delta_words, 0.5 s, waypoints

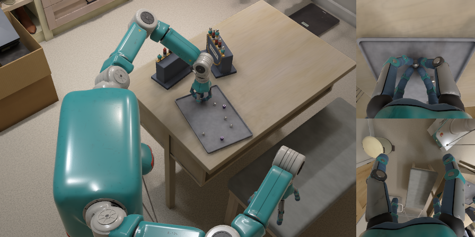R 303 1213 640, 0 100 0, -8 0 100, 126, tips 0 -73 123, 72 0 123, 0 72 123, -72 0 123. L 114 1492 1286, 0 100 -1, 32 1 95, 17, tips 0 15 122, 15 0 121, 0 -15 121, -14 0 121. Base. Camera 1514, 1 79 62, 100 -1 0

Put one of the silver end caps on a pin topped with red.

R right 0t500500500m500500500r500500500 L down 4 near 1 close 2t500497501i497500502m500502502r502500502 B500500500
